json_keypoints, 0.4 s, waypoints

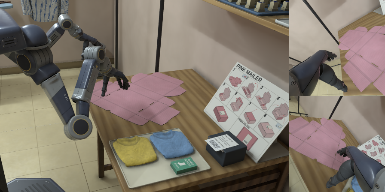R 412 -272 939, 0 0 -100, 100 0 0, 96, tips 15 -12 123, 21 106 124, 4 106 125, -13 107 122, -28 104 102. L 565 63 969, 7 -9 -99, -98 19 -8, 96, tips 15 12 123, 21 -106 124, 4 -106 125, -13 -107 122, -28 -104 102. Base. Camera -420 -1181 1596, 66 57 -49, 67 -74 5
{"right": {"points": [412.4, -271.7, 1058.7, 354.2, -271.5, 938.9, 470.2, -271.6, 938.6], "thumb": [14.9, -12.0, 123.1], "index": [21.1, 105.6, 124.2], "middle": [3.9, 106.3, 125.3], "ring": [-12.6, 106.7, 121.6], "little": [-28.2, 104.3, 102.2]}, "left": {"points": [556.7, 73.3, 1088.4, 507.9, 73.8, 964.4, 621.4, 51.6, 973.8], "thumb": [15.0, 12.0, 123.1], "index": [21.1, -105.7, 124.2], "middle": [4.0, -106.2, 125.3], "ring": [-12.5, -106.9, 121.5], "little": [-28.2, -104.4, 102.2]}, "base": [0.0, 0.0, 0.000]}

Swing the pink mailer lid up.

{"right": {"points": [412.3, -271.5, 1058.7, 354.2, -271.4, 938.8, 470.2, -271.5, 938.6]}, "left": {"points": [574.5, 20.7, 1107.3, 521.2, 27.6, 985.3, 632.6, -4.6, 990.0]}, "base": [0.1, 0.1, 0.000]}
